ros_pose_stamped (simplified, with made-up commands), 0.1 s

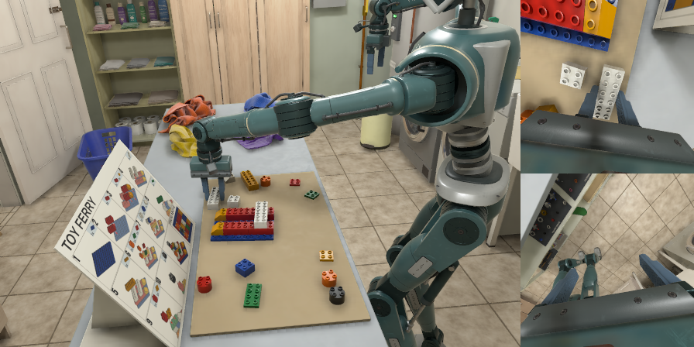R 346 -333 249, 0 0 -100, 0 -100 0, 110. L 573 389 27, 1 -1 -100, 88 47 0, 32. Base. Camera -108 1189 644, 48 -74 -47, -85 -52 -5
right_pose: {position: {x: 0.3463, y: -0.3330, z: 0.2490}, orientation: {x: 1.000, y: 0.000, z: 0.000, w: 0.000}}
right_gripper: {position: 0.1100}
left_pose: {position: {x: 0.5731, y: 0.3891, z: 0.0267}, orientation: {x: 0.514, y: 0.858, z: -0.002, w: 0.006}}
left_gripper: {position: 0.0322}
base: {forward: 0.0000, left: 0.0000, turn_left: 0.000}

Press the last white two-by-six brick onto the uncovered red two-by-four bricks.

left_gripper: {position: 0.0205}
base: {forward: -0.0001, left: 0.0001, turn_left: 0.000}
